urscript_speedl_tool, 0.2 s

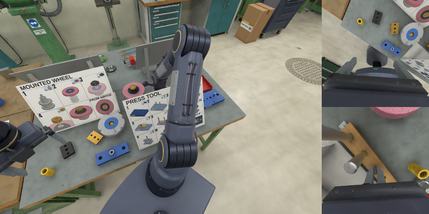R -6 694 531, 0 100 0, 18 0 98, 9. L -360 420 113, 0 100 0, 62 0 78, 110. Base. Head -52 55. Camera 739, 0 82 58, 100 0 0

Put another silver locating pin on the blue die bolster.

speedl(in_tool([0.001, -0.003, -0.023, 0.00, 0.00, 0.00]), a=5) # right
rq_move(255) # right
speedl(in_tool([0.000, 0.000, 0.000, 0.00, 0.00, 0.00]), a=5) # left
rq_move(0) # left
set_base([0.000, 0.000, 0.00])
set_head([0.00, 0.00])
